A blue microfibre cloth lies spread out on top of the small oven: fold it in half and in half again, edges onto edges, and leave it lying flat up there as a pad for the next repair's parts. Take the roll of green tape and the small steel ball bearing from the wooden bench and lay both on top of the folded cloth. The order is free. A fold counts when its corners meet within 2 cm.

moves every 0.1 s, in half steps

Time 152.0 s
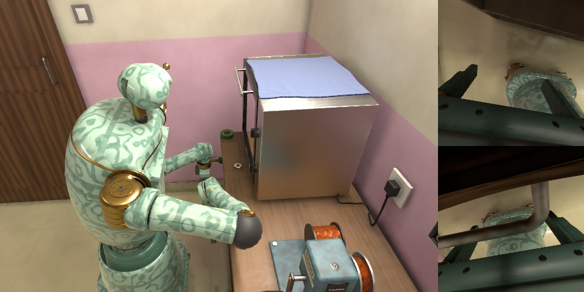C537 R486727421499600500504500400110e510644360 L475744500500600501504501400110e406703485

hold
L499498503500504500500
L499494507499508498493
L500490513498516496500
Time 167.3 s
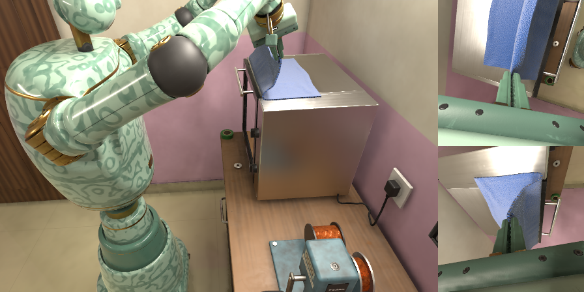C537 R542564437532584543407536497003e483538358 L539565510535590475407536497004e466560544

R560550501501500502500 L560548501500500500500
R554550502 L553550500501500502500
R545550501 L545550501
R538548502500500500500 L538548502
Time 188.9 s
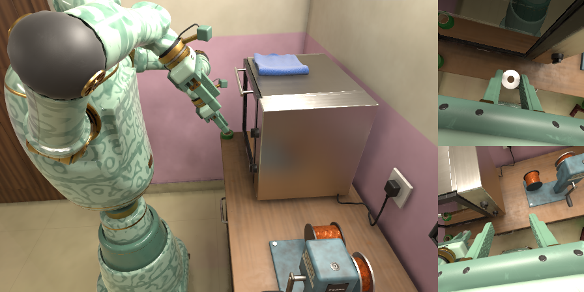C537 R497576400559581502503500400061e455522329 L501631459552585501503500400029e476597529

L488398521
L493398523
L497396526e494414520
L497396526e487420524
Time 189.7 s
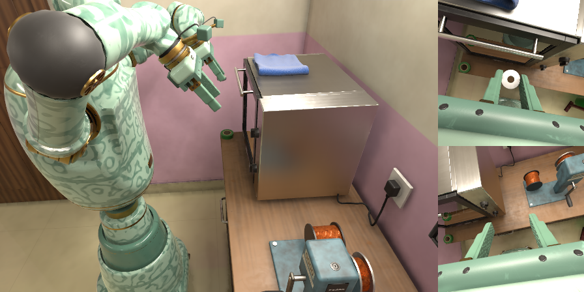C537 R497576400559581502502500400061e455522329 L501587470552586502503500400029e472561538

L531428525e485470509
L554450526e495496504
L578470526e510522498
L593486525e519540489
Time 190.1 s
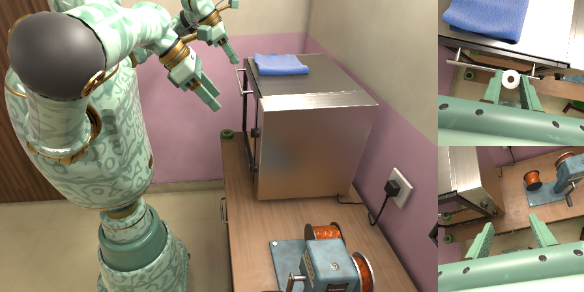C537 R497576400559581501503500400061e455522329 L514578475551586502503500400029e471559539

L600494524e526546479
L600496526
L600500524
L596502522
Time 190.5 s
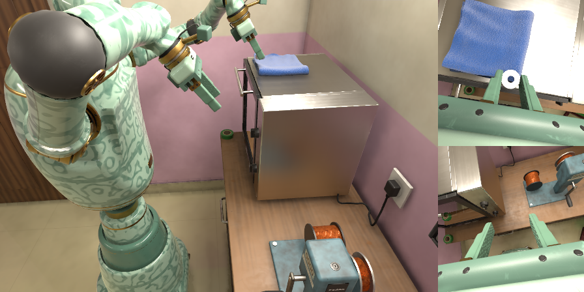C537 R497576400559581501502500400061e455522329 L536577481550586502503500400029e476567533

L585510518
L574520512e523542463
L558528506e518542467
L543530502e512536474
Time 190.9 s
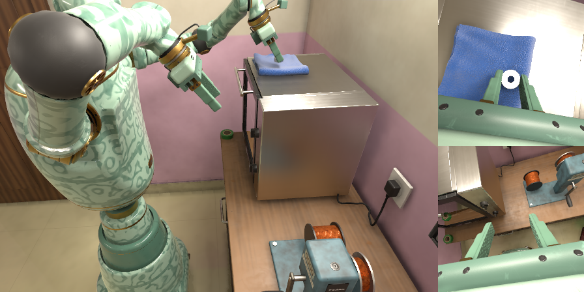C537 R497576400559581501502500400061e455522329 L551582483551586502503500400029e481575525

L527522501
L515514500499500498500
hold
hold
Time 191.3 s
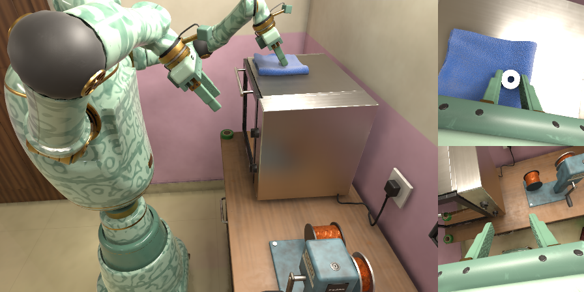C537 R497576400559581501503500400061e455522329 L554585483552586501503500400029e482578523

hold
L500502500
L500506500
L502508499
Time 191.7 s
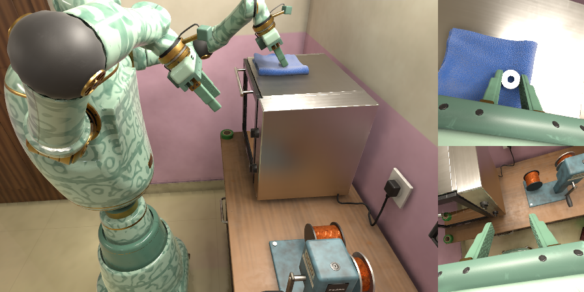C537 R497576400559581502503500400061e455522329 L554586483552586502503500400029e482579523

L502508499
L499510498
L499510498
L500508500
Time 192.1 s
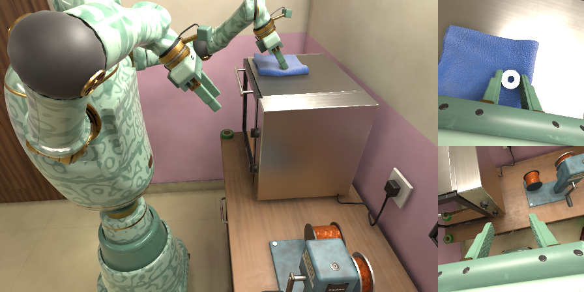C537 R497576400559581502503500400061e455522329 L554588483552586502503500400029e482580523

L498508501
L498510501
L500512500
L500496500
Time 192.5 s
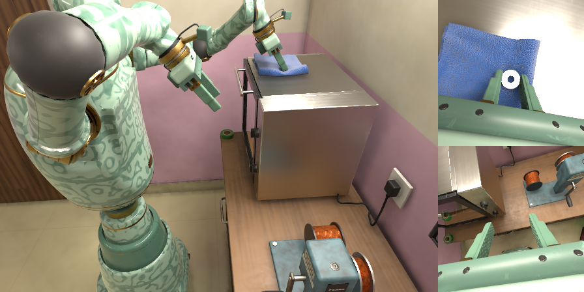C537 R497576400559581502503500400061e455522329 L554589483552585502503500400029e482582523

hold
hold
hold
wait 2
L500500500500500500513
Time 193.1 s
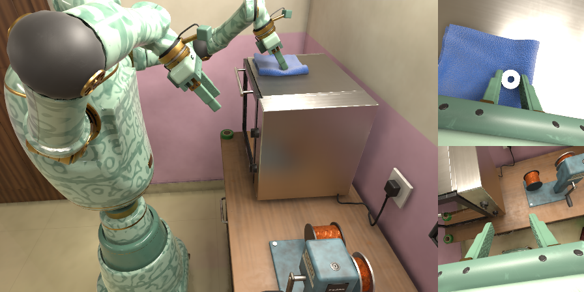C537 R497576400559581502503500400061e455522329 L554588483552586502503500400029e482581523

hold
hold
hold
hold
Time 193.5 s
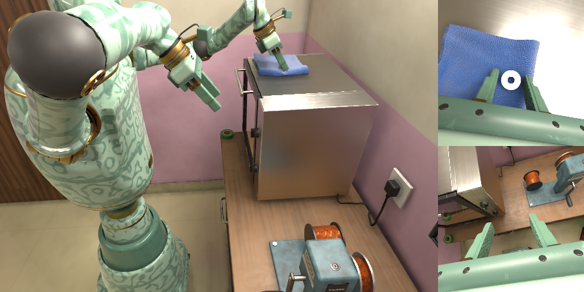C537 R497576400559581502503500400061e455522329 L554588483552586502503500400042e482581523

hold
L496492500
L493482499
L486466502
